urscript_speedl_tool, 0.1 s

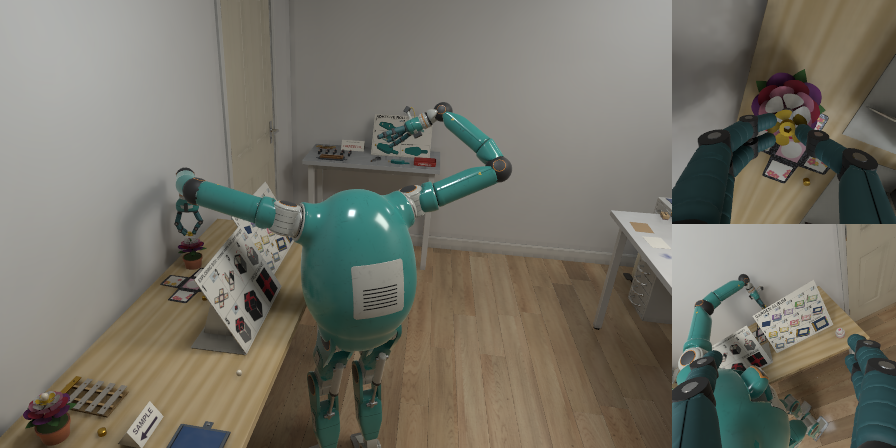R 203 515 1908, -86 50 14, 37 40 84, 126, tips 0 -75 146, 12 74 147, -12 74 147. L -593 902 1874, -4 100 -3, 99 4 13, 19, tips 0 20 145, 12 -16 147, -12 -16 146. Base. Camera 1068, 1 42 91, 100 -1 0

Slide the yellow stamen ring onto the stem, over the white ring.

speedl(in_tool([0.000, 0.000, 0.000, 0.00, 0.00, 0.00]), a=5) # right
rq_move(0) # right
set_thumb([0.000, 0.000, 0.000]) # right
set_index([0.000, 0.000, 0.000]) # right
set_middle([0.000, 0.000, 0.000]) # right
speedl(in_tool([-0.001, -0.004, 0.015, 0.00, 0.00, 0.00]), a=5) # left
rq_move(246) # left
set_thumb([0.000, 0.000, 0.000]) # left
set_index([0.000, 0.000, 0.000]) # left
set_middle([0.000, 0.000, 0.000]) # left
set_base([0.000, 0.000, 0.00])
